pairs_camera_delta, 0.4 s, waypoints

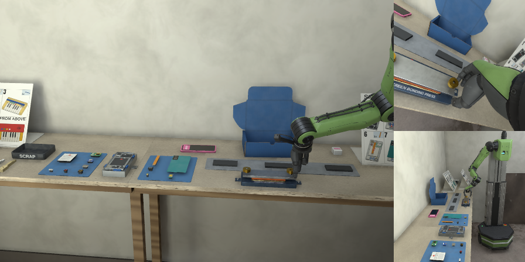R 359 146 1434, 0 94 34, 31 -32 90, 42, tips 15 19 124, 24 78 126, 6 74 125, -10 41 66. Base. Camera 675, 0 -94 -34

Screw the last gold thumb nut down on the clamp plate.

position x=-8 y=+7 z=-17 rotation rx=-1.7 ry=+0.7 rz=+0.5 grip=-4 thumb thumb_x=+0 thumb_y=+0 thumb_z=+0 index index_x=-2 index_y=-8 index_z=-1 middle middle_x=+0 middle_y=+1 middle_z=+1 ring ring_x=+0 ring_y=+0 ring_z=-1 | base forward=+0 left=+0 turn_left=+0.0
